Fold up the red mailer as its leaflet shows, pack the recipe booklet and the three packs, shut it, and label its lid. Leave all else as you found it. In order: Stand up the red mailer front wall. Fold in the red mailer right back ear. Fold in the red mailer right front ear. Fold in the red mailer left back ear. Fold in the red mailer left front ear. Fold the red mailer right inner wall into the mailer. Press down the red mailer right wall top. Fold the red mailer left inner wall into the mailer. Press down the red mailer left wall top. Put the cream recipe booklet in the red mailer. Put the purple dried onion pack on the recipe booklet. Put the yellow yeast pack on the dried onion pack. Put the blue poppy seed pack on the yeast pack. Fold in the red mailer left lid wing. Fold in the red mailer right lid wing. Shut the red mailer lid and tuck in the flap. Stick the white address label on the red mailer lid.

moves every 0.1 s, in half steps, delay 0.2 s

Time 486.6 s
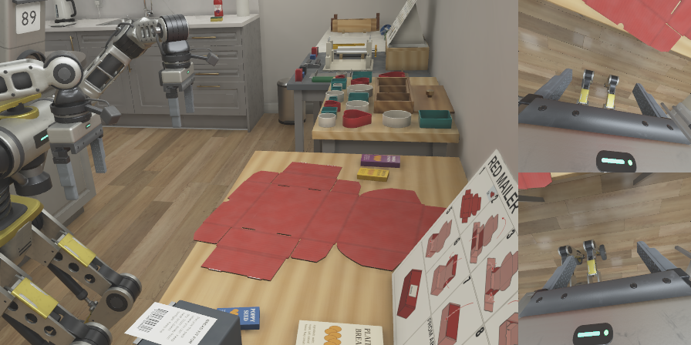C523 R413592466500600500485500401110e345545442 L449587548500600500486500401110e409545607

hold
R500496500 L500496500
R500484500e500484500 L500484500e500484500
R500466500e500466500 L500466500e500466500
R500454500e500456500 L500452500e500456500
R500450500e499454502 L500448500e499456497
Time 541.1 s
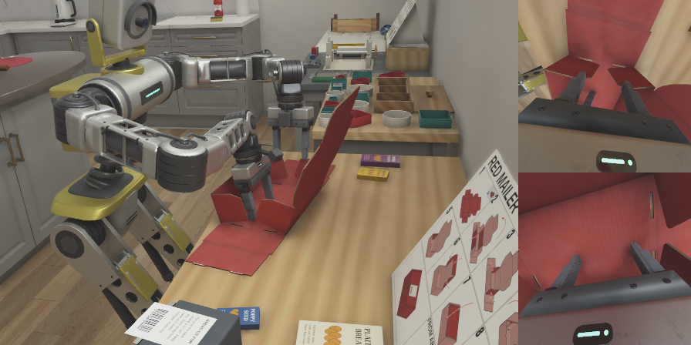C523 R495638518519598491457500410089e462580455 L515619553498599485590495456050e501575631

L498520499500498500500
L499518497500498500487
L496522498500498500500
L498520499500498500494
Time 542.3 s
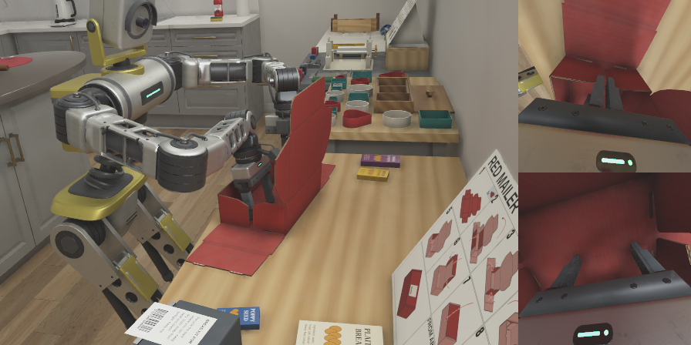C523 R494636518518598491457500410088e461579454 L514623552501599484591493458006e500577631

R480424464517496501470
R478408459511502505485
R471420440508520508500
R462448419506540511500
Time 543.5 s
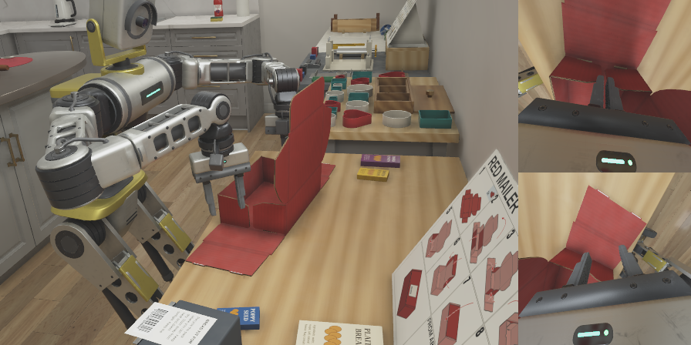C523 R476618472504600501400504492051e420571426 L514623552501599484591492458006e500577631

R487534427500574506500
R487544436500568504500
R489548454501552503500
R492546473499534502500
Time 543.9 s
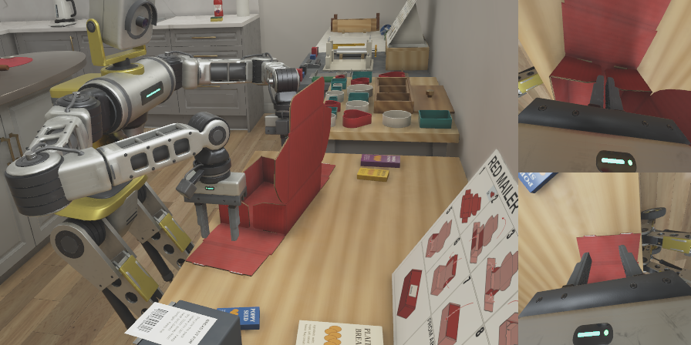C523 R473624458501600500408500539051e409573425 L514623552501599484591492458006e500577631

R496528488498516499500
hold
R502500501500500500500
hold
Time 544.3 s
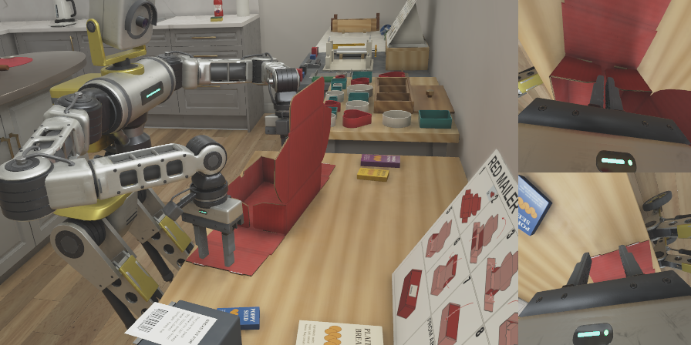C523 R472631454500600500415500553051e406574424 L514623552501599484591492458006e500577631

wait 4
R502500501
hold
R502500501
hold
hold
R499532497e498500499
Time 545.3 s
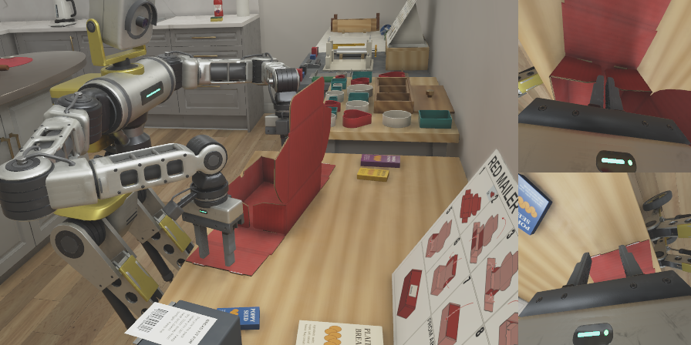C523 R472630455500600500415500553051e407574424 L514623552501599484591492458006e500577631

R498560495e502502501
R499550497e504508502 L498514504
R503524508
R505508513
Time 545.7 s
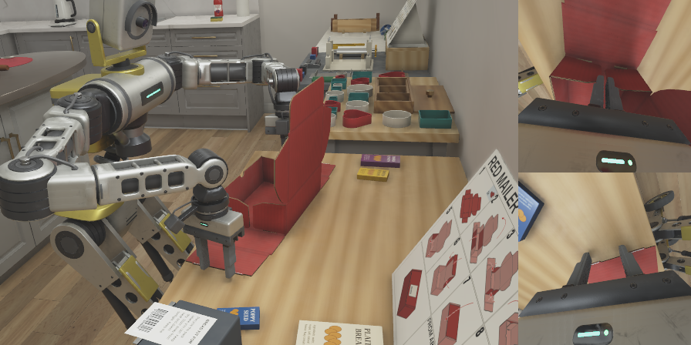C523 R472639454500600500415500553051e407574424 L514623552501599484591492458006e500577631

R507502516
R505502513
R504500506501500503500
R504498506506500511500
